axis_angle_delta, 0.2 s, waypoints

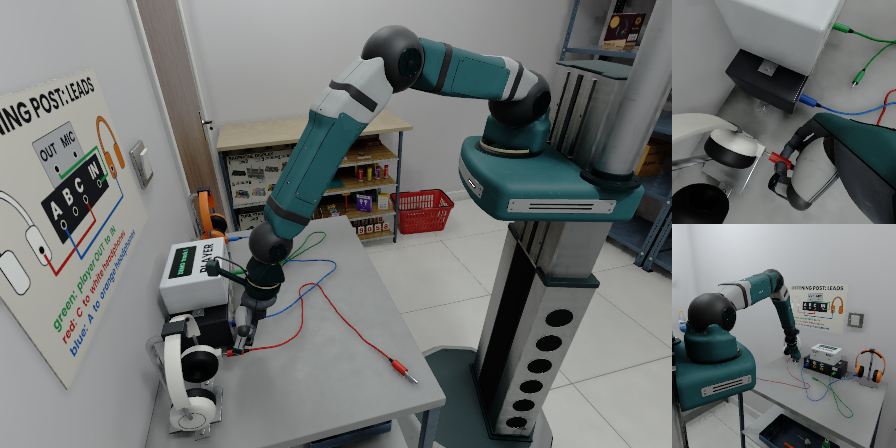R 607 382 54, 15 73 -66, 24 -68 -69, 1, tips 18 35 106, 19 55 108, 7 45 62. Base. Camera 362 788 594, 10 -85 -51, -99 -9 -4

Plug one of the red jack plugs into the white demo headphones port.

position: 0.2 0.0 0.2; rotation: -0.52 0.56 0.64 0.8; gripper: 0.0; thumb: 0.1 1.4 -0.8; index: 0.3 -1.4 -0.9; middle: 0.0 0.0 0.0
base: 0.0 0.0 0.0
